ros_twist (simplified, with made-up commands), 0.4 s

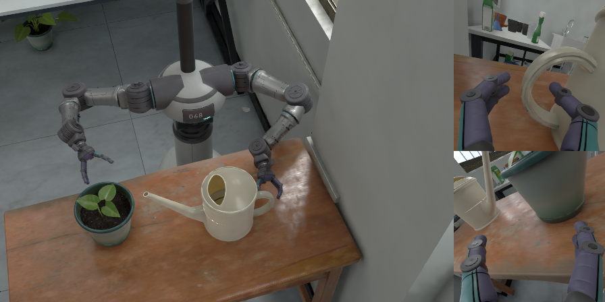R 278 -366 87, 92 36 -18, 27 -88 -39, 83, tips 0 -50 96, 8 49 97, -8 49 97. L 509 123 82, 99 -13 -1, -13 -98 18, 39, tips 0 26 96, 8 -24 97, -8 -25 97. Camera 1399 -293 1543, -59 18 -79, 28 96 1

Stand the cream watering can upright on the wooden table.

right_twist: {linear: {x: 0.000, y: 0.000, z: 0.000}, angular: {x: 0.00, y: 0.00, z: 0.00}}
right_gripper: {position: 0.083}
right_thumb: {thumb_x: 0.000, thumb_y: 0.000, thumb_z: 0.000}
right_index: {index_x: 0.000, index_y: 0.000, index_z: 0.000}
right_middle: {middle_x: 0.000, middle_y: 0.000, middle_z: 0.000}
left_twist: {linear: {x: -0.102, y: 0.015, z: 0.095}, angular: {x: 0.08, y: 0.53, z: 0.00}}
left_gripper: {position: 0.039}
left_thumb: {thumb_x: 0.000, thumb_y: 0.000, thumb_z: 0.000}
left_index: {index_x: 0.000, index_y: 0.000, index_z: 0.000}
left_middle: {middle_x: 0.000, middle_y: 0.000, middle_z: 0.000}
